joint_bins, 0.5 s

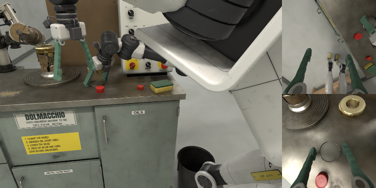R joints 73 -3 -44 81 -10 -91 59, 725 -10 841, 56 -6 -83, -11 -99 0, 96. L joints 148 27 -112 104 -75 20 166, 562 199 980, 0 0 -100, 0 -100 0, 124. Torso joints 379. Camera -11 562 1205, 55 -71 -44, -79 -61 -1

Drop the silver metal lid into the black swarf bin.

128 128 128 127 128 130 128 123 128 128 128 128 128 128 128 255 128
